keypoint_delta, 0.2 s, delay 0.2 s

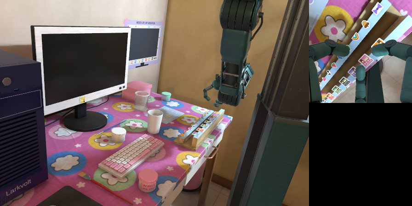R 370 428 1195, -17 97 17, 89 23 -39, 42, tips 0 -29 136, 26 15 137, -25 14 137. Base. Camera 548, 4 36 93, 99 -11 0

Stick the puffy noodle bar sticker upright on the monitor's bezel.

R520538521538521472542495454t500500500i501500500m500500500 B500500500
